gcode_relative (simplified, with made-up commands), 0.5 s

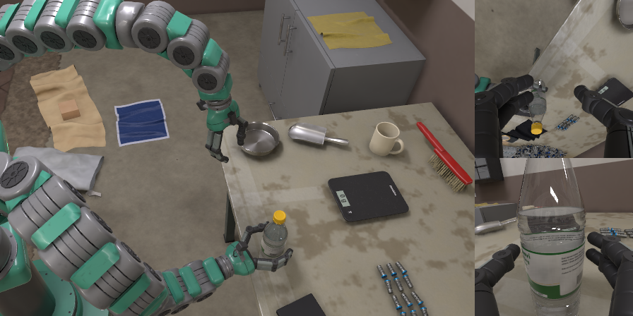R 746 -422 89, 100 9 0, 9 -100 0, 84, tips 0 -52 145, 12 49 147, -12 49 147. L 697 -223 277, 18 -16 -97, 93 35 11, 50, tips 0 34 146, 12 -33 147, -12 -33 146. Camera 344 -881 1078, 33 58 -75, 90 -43 6

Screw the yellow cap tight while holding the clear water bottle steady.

T1 G91 G1 X-84.3 Y-7.4 Z38.1 A0.0 B0.0 C0.0 S104.0
T1 M100 (thumb) 0.0 -3.0 -0.1
T1 M100 (index) 0.0 4.1 0.0
T1 M100 (middle) 0.0 3.6 -0.6
